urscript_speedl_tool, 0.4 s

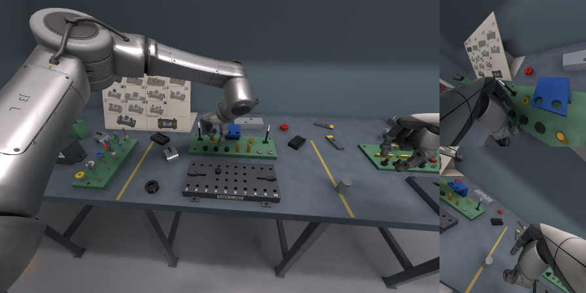R 412 279 286, 0 100 0, 9 0 100, 20, tips 14 25 134, 17 75 135, 7 47 80, -11 43 71. L -16 390 503, 0 100 0, 71 0 -70, 15, tips 15 -28 135, 16 -73 136, 7 -47 80, -11 -43 71. Base. Head 5 40. Camera 464, 0 65 76, 100 0 0

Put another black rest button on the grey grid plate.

speedl(in_tool([0.000, 0.000, 0.000, 0.00, 0.00, 0.00]), a=5) # right
rq_move(207) # right
set_thumb([0.000, 0.000, 0.000]) # right
set_index([0.000, 0.000, 0.000]) # right
set_middle([0.000, 0.000, 0.000]) # right
set_ring([0.000, 0.000, 0.000]) # right
speedl(in_tool([0.000, 0.000, 0.035, 0.00, 0.00, 0.00]), a=5) # left
rq_move(218) # left
set_thumb([0.000, 0.000, 0.000]) # left
set_index([0.000, 0.000, 0.000]) # left
set_middle([0.000, 0.000, 0.000]) # left
set_ring([0.000, 0.000, 0.000]) # left
set_base([0.000, 0.000, 0.000])
set_head([0.00, 0.00])
